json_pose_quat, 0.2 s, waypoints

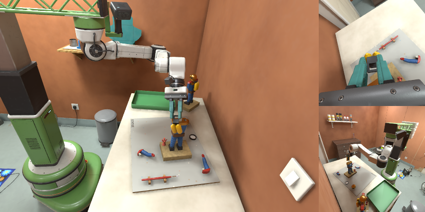R 723 -361 285, -6 -64 -76, -92 34 -22, 24. Base. Camera 568 -935 699, 12 84 -53, 99 -10 6
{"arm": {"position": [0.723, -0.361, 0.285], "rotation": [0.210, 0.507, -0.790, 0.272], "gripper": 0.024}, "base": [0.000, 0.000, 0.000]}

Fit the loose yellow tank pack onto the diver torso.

{"arm": {"position": [0.734, -0.349, 0.302], "rotation": [0.252, 0.550, -0.736, 0.304], "gripper": 0.000}}
